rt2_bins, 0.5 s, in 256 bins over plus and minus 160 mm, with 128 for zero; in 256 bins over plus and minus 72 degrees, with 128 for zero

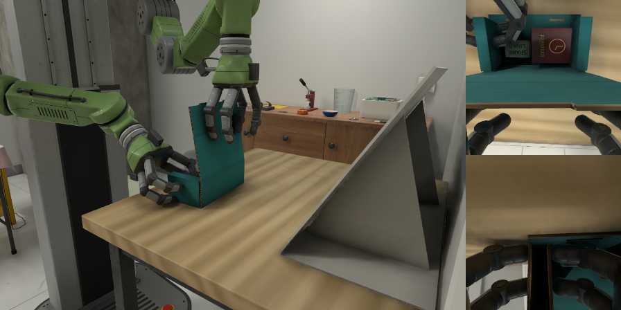R 439 -20 18, 81 13 -58, -15 99 1, 16, tips 19 -18 129, 18 14 128, -18 16 129, -18 -18 130. L 487 78 136, 0 1 -100, -15 99 1, 69, tips 18 43 146, 18 -42 145, -18 -43 145, -18 43 145. Base. Camera 891 -385 262, -64 72 -27, 75 66 1

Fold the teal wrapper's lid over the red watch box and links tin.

0 128 128 128 128 128 128 219 128 128 128 128 128 129 128 128 128 128 128 128 99 122 116 128 128 128 113 128 128 128 128 128 128 128 128 128 128 128 128 128 128 128
